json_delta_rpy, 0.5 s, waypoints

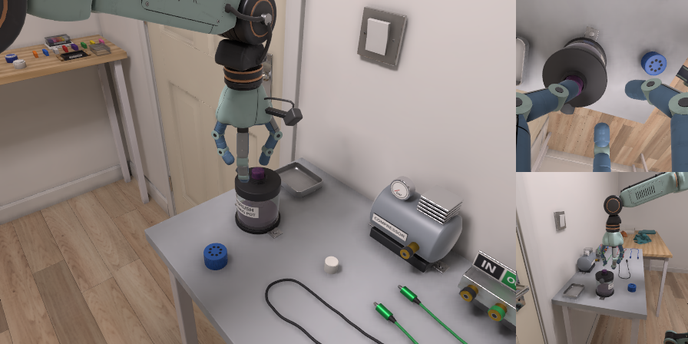R 450 182 158, 0 -1 -100, -100 -4 0, 53, tips 0 -35 147, 30 17 146, -30 17 146. Base. Camera 227 -345 540, 35 74 -57, 91 -42 0

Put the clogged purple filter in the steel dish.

{"arm": {"position": {"x": 31.5, "y": 19.2, "z": -11.5}, "rotation": {"roll": 0.1, "pitch": -0.1, "yaw": 0.0}, "thumb": {"thumb_x": 0.0, "thumb_y": 0.0, "thumb_z": 0.1}, "index": {"index_x": 0.1, "index_y": 0.7, "index_z": 0.0}, "middle": {"middle_x": 0.1, "middle_y": -0.1, "middle_z": 0.1}}, "base": {"forward": -0.1, "left": 0.0, "turn_left": 0.0}}
